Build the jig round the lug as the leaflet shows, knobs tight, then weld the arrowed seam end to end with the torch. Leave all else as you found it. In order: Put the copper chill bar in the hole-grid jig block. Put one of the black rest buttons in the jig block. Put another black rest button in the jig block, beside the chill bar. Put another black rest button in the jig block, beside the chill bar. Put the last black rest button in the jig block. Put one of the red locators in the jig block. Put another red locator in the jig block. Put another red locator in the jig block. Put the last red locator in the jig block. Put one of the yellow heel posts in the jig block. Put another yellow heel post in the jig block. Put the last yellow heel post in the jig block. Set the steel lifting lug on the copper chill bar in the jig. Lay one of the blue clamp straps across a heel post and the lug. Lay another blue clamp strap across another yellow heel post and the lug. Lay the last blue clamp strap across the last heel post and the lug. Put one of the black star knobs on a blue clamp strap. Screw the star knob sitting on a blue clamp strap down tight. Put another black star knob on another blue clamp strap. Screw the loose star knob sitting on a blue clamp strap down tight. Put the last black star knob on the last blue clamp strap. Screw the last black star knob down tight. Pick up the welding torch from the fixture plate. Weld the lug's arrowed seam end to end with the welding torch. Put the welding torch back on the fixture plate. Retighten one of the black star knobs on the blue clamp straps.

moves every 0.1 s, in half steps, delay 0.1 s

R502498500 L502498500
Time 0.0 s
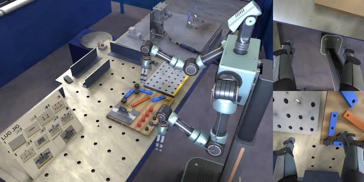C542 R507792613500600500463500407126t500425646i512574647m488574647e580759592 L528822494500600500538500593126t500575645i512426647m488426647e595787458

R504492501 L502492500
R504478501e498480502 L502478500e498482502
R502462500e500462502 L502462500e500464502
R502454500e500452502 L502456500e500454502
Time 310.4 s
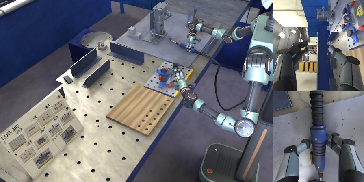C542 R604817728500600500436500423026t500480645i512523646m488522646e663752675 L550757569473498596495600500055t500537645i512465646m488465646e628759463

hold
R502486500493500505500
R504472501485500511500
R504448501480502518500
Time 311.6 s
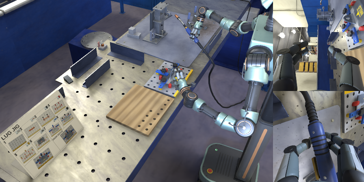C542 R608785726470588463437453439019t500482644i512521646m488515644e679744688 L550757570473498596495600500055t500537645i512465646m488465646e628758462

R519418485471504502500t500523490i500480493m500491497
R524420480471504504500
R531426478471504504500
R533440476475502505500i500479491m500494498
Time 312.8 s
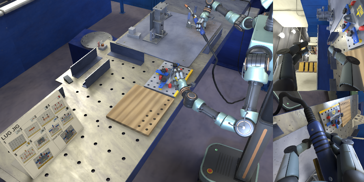C542 R616766720464573442438435456018t500482644i512521647m488513644e687738693 L550757570473498596495600500055t500537645i512465646m488465646e628758462

hold
hold
hold
hold
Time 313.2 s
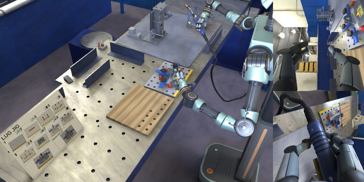C542 R616766720464573442438435456018t500482644i512521647m488514644e687738693 L550757570473498596495600500055t500537645i512465646m488465646e628758462

hold
R503490495
L502498490
Ri500479490 L502498488
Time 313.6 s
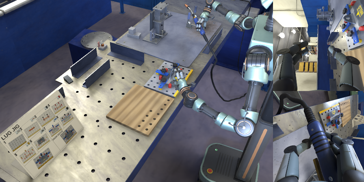C542 R616766720464573442438435456018t500482644i512521647m488514644e687738693 L550757570473498596495600500055t500537645i512465646m488465646e628758462

hold
hold
hold
hold
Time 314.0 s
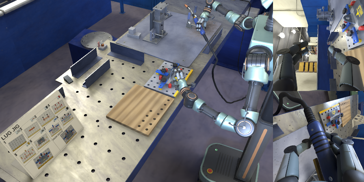C542 R616766720464573442438435456018t500482644i512521646m488514644e687738693 L550757569473498596495600500055t500537645i512465646m488465646e628758461

hold
hold
hold
hold
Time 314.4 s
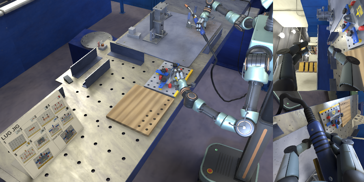C542 R616766720464573442438435456018t500482644i512521646m488514644e687738693 L550757569473498596495600500055t500537645i512465646m488465646e628758462

Ri500478489m500495499
hold
hold
hold
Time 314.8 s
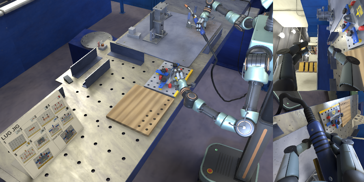C542 R616766720464573442438435456018t500482644i512520646m488514645e687738693 L550757569473498596495600500055t500537645i512465646m488465646e628758462

hold
hold
hold
B499500500
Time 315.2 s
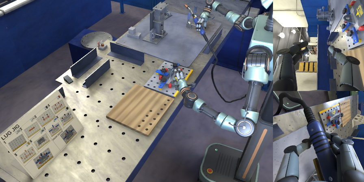C542 R616766720464573442438435456018t500482644i512520646m488514645e687738693 L550757569473498596495600500055t500537645i512465646m488465646e628758462

B491498503
B478494507
B463489512
B451486516
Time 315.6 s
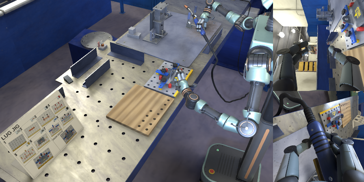C542 R619767718466573441439435455018t500482644i512520646m488514645e693738692 L556758566471499596495600500055t500537645i512465646m488465646e638757459

B444485518
Rt500522491m500496499 B441484519
B444484518
B451486516
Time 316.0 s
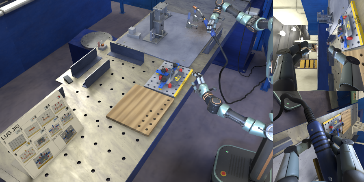C542 R639765709468573440442435451018t500481644i512520646m488514645e710738688 L584756554466498594494600500055t500537645i512465646m488465646e668757453

B463490513
B476493509
hold
hold
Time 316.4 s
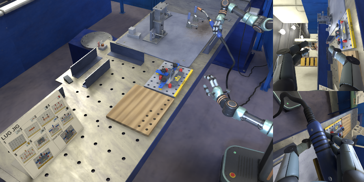C542 R646766706470573439443434450018t500481644i512520646m488514645e718738687 L596756550463498593494600500055t500537645i512465646m488465646e682758451

hold
Rt500523490i500477488
hold
hold
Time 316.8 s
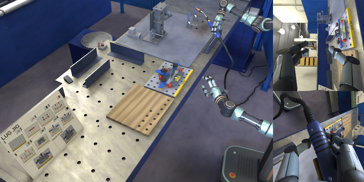C542 R643766707470573439443435450018t500481644i512520646m488514645e717738687 L593757550464499593495600500055t500537645i512465646m488465646e682758451

hold
hold
hold
hold
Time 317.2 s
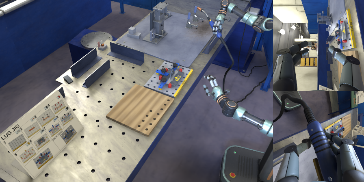C542 R645766707470573439443435450018t500481644i512520646m488514645e718738687 L595757550464498593495600500055t500537645i512465646m488465646e682758451

R501492496500500500500
hold
hold
hold
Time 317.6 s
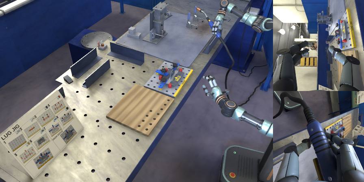C542 R644766707470574439443435449018t500481644i512520646m488513645e718738687 L594757550464498593495600500055t500537645i512465646m488465646e682758451

hold
hold
hold
hold
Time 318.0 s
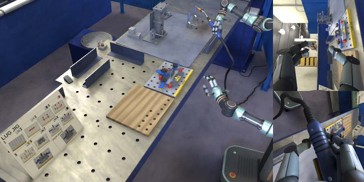C542 R644766707470574439443435449018t500481644i512520646m488513645e718738687 L594757550464499593495600500055t500537645i512465646m488465646e682758451

Rt500522490m500497500
hold
hold
hold
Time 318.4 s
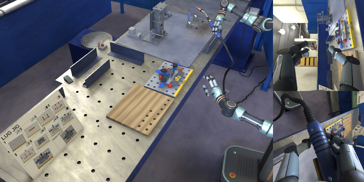C542 R644766707470574439443435449019t500481644i512520646m488514645e718738687 L594757550464498593495600500055t500537645i512465646m488465646e682758451

hold
hold
hold
hold
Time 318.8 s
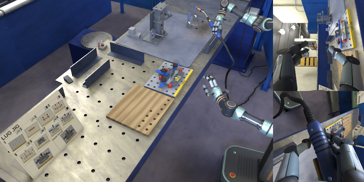C542 R644766707470574439443435449019t500481644i512520646m488514646e718738687 L594757550464498593495600500055t500537645i512465646m488465646e682758451

R501490474496502499500 L506502501502506500500t500501500i500498500m500499500
R498490449492502500500 L508506512504512501500
R498490430490502500500 L512510523504518501500i500499500
R497490422486504499500 L516516532504524499500t500501500m500499500
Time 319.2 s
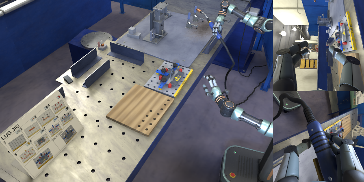C542 R644766699470572437443434451019t500481644i512520646m488514646e722741686 L596758554471497596495600502057t500537645i512463646m488464646e681763457

R496490420484504499500 L520518541502528498500
R496492420486504499500 L524520546503530496500
R494492419486504499500 L527518548501530496500
R496492418486502499500 L529516549501530496500
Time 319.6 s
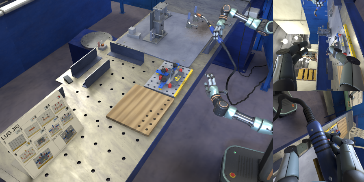C542 R642766682469567433441431458019t500481644i512520646m488514646e728745684 L601763564491495599497600505058t500538645i512463646m488464646e679772473

R496490420486502499500 L530512545501528496500
R496490418484504501500 L532510545501528496500
R494492417484504501500 L532508543499528496500
R494492417482504498500t500522491i500477488m500495498 L529506538499526496500
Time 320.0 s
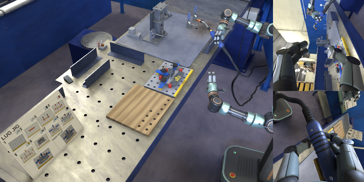C542 R640766666469562428441428464019t500481644i512520646m488515646e731750680 L607765575511494599501600505058t500538645i512463646m488463646e675776488

R494492419484504499500 L523502527498520498500
R494492417484504499500 L517500518498514498500
R494492417484504499500 L511498506
R494492417484504499500 L507498497500502500500
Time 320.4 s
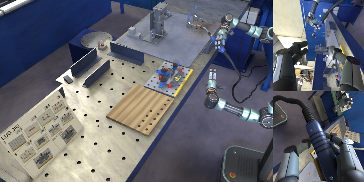C542 R638766650468556424440426470019t500481644i512519646m488515645e730757674 L611766580522495598504600504058t500538645i512463646m488463646e673777495

R496492418486504499500
R496494418486504499500i500483490 L501498494
R494494417484504497500t500524489i500489494
R494494419484504497500t500521491i500496498m500493498
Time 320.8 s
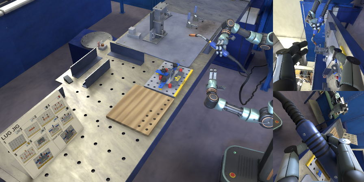C542 R637766633468550420439424476011t500483644i512506639m488515645e728765664 L611766580522495597504600504058t500538645i512463646m488463646e673777495

R494492417484504497500m500491497
R494494419487504495500
R494494419487506495500
R494494417485506495500i500497499
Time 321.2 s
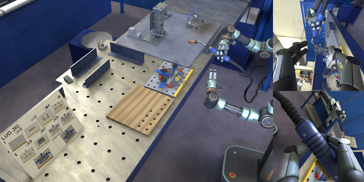C542 R635766617468544416439423483010t500483643i512506639m488515644e724773649 L611766580522495598504600504058t500538645i512463646m488463646e673777495

R494494419485504495500
R494494417485504495500i500499500m500491497
R494494417485506495500
R494492419485508495500
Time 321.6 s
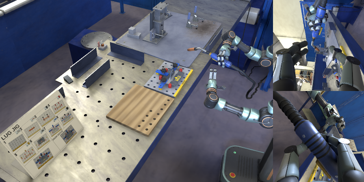C542 R633766601468538413438422488009t500484643i512505639m488516645e720778630 L611766580522495598504600504058t500538645i512463646m488463646e673777495

R495492425487506495500t500519492i500500502m500489497
R496494438489506494500
R500496467t500515494i500496501m500489496
R500496488t500512496i500496499m500488495
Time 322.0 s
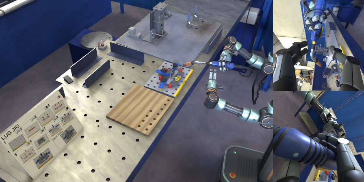C542 R632766589468532411438422494000t500494639i512505641m488511643e718779614 L611766579522495598504600504058t500538645i512463646m488463646e673777495

R500494500499506494500
hold
hold
hold
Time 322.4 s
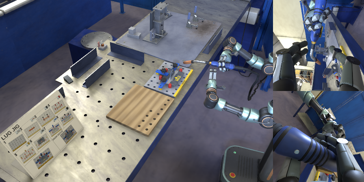C542 R631766589467531411439421495000t500495639i512503641m488510642e719779614 L611766579522495598504600504058t500538645i512463646m488463646e673777495

hold
L504498499
hold
hold
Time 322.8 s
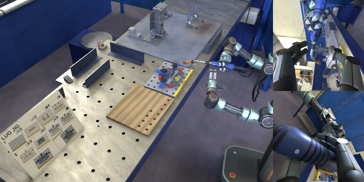C542 R631766589467531411438421495000t500495639i512503641m488510642e719779614 L611766579522495598504600504058t500538645i512463646m488463646e673777495

hold
hold
hold
hold
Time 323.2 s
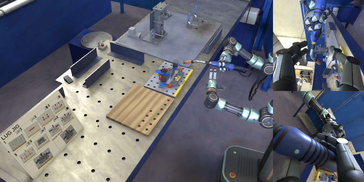C542 R631766589467531411438421495000t500495639i512503641m488510642e719779614 L611766580522495598504600504058t500538645i512463646m488463646e673777495

hold
hold
L502498498
hold
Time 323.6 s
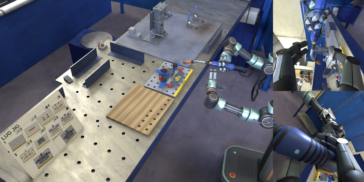C542 R631766589467531411438421495000t500495639i512503641m488510642e719779614 L611766580522495598504600504058t500538645i512463646m488463646e673777496

hold
hold
hold
hold
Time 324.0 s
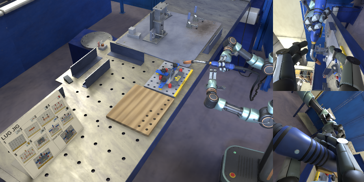C542 R631766589467531411438421495000t500495639i512503641m488510642e719779614 L611766580522495598504600504058t500538645i512463646m488463646e673777496

hold
hold
hold
hold
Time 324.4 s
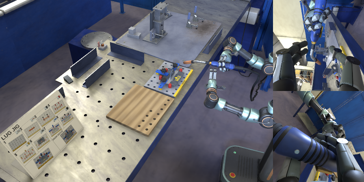C542 R631766589467531411438421495000t500495639i512503641m488510642e719779614 L611766580522495598504600504058t500538645i512463646m488463646e673777496

hold
hold
hold
hold
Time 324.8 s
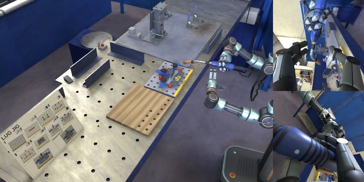C542 R631766589467531411438421495000t500495639i512503641m488510642e719779614 L611766580522495598504600504058t500538645i512463646m488463646e673777496

hold
hold
hold
hold
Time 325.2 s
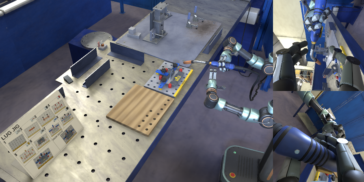C542 R631766589467531411438421495000t500495639i512503641m488510642e719779614 L611766580522495598504600504058t500538645i512463646m488463646e673777496

hold
hold
hold
hold
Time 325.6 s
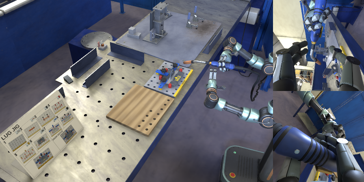C542 R631766589467531411438421495000t500495639i512503641m488510642e719779614 L611766580522495598504600504058t500538645i512463646m488463646e673777496

hold
hold
R498498500497506493500 L498502502500502498500
R492502500493506493500 L495506505501504496500
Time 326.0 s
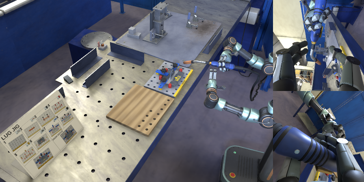C542 R631766589466530411439421497000t500495639i512504641m488510642e719779614 L611767580522495597504600504058t500538645i512463646m488463646e673777496

R484506501489508492500 L490510510501504494500
R479508502485510491500 L487512512501504494500
R477510504484510491500 L485514513502504492500
R475510503482510490500 L487516516500506490500
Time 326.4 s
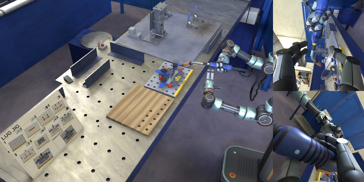C542 R627768590464521409437422507000t500495639i512504641m488510642e719779616 L608769583525493597509599505058t500538645i512463646m488463646e669777501

R473510503481510492500 L484518517500506490500
R473510503479512492500 L482518517500506490500
R471510502480510490500 L482520517502506490500
R473510501480510490500 L485518515502506490500
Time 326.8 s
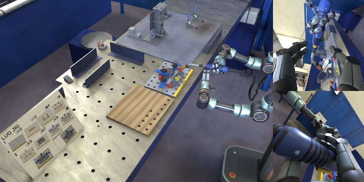C542 R621771591461508408437425521000t500495639i512504641m488510642e718779617 L604774587529490595517598505058t500538645i512463646m488463646e663775507

R475508501482510490500 L485516513500504492500
R478508500482508490500 L487512512499504494500
R482504500485508491500 L490510510501504494500
R486502499489508492500 L493508507501502494500
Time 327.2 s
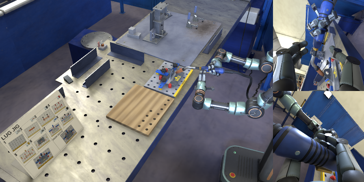C542 R616774592459497409436430531000t500495639i512504641m488510642e715778618 L601777590531488594523597505058t500538645i512463646m488463646e658772511

R490498498493506493500
R497494495 L502498498
R501492494500506492500
hold
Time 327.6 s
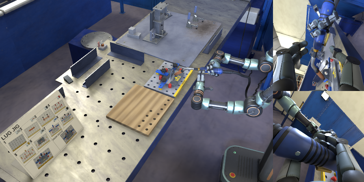C542 R615774592459494409436431533000t500496639i512504641m488510642e714778619 L600778591531487594525597505058t500538645i512463646m488463646e657772512

hold
hold
R498494498
hold
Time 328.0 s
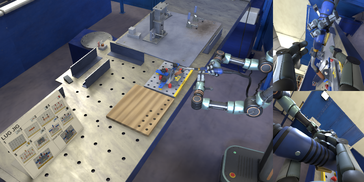C542 R615774592459494409436431533000t500496639i512504641m488510642e714778619 L600778591531487594525597505058t500538645i512463646m488463646e657772512

hold
hold
hold
R501494496
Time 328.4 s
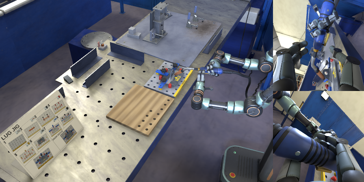C542 R615774592459494409436431533000t500496639i512504641m488510642e714778619 L600778591531487594525597505058t500538645i512463646m488463646e657772512

hold
hold
hold
hold
